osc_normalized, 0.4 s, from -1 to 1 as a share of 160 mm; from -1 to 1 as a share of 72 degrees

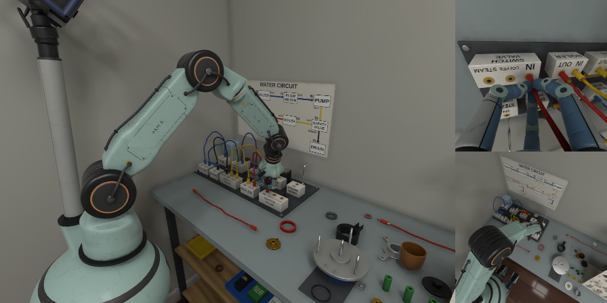R 537 -62 82, 19 27 -94, 42 85 32, 3, tips 0 -5 145, 9 6 147, -8 8 146. Base. Camera -154 -593 590, 62 69 -38, 73 -68 -5

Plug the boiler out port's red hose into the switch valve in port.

[0.001, -0.004, -0.035, 0.000, 0.000, 0.000, 1.00, 0.000, -0.039, 0.025, 0.049, 0.026, 0.039, -0.050, 0.027, 0.033, 0.000, 0.000, 0.000]
